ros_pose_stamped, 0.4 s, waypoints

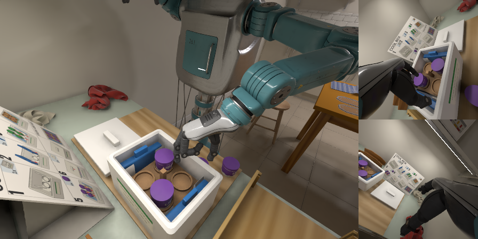R 405 -38 495, 0 0 -100, 100 0 0, 96, tips 15 -12 123, 21 106 124, 4 106 125. L 541 395 196, 5 3 -100, -84 55 -2, 45, tips 15 -6 125, 15 -88 125, 7 -44 74. Camera 764 555 501, -57 -58 -59, -75 66 8
right_pose: {position: {x: 0.4048, y: -0.0378, z: 0.4948}, orientation: {x: -0.707, y: -0.707, z: 0.000, w: 0.001}}
right_gripper: {position: 0.0960}
right_thumb: {thumb_x: 0.0150, thumb_y: -0.0120, thumb_z: 0.1231}
right_index: {index_x: 0.0212, index_y: 0.1056, index_z: 0.1242}
right_middle: {middle_x: 0.0040, middle_y: 0.1063, middle_z: 0.1253}
left_pose: {position: {x: 0.5413, y: 0.3948, z: 0.1963}, orientation: {x: -0.477, y: 0.878, z: 0.003, w: 0.031}}
left_gripper: {position: 0.0449}
left_thumb: {thumb_x: 0.0148, thumb_y: -0.0058, thumb_z: 0.1246}
left_index: {index_x: 0.0148, index_y: -0.0877, index_z: 0.1255}
left_middle: {middle_x: 0.0067, middle_y: -0.0437, middle_z: 0.0737}

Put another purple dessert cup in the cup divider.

right_pose: {position: {x: 0.4050, y: -0.0380, z: 0.4948}, orientation: {x: -0.707, y: -0.707, z: 0.000, w: 0.000}}
left_pose: {position: {x: 0.3855, y: 0.4169, z: 0.1446}, orientation: {x: -0.661, y: 0.749, z: -0.036, w: -0.025}}
left_gripper: {position: 0.0450}
left_thumb: {thumb_x: 0.0148, thumb_y: -0.0062, thumb_z: 0.1246}
left_index: {index_x: 0.0148, index_y: -0.0879, index_z: 0.1255}
left_middle: {middle_x: 0.0067, middle_y: -0.0438, middle_z: 0.0738}
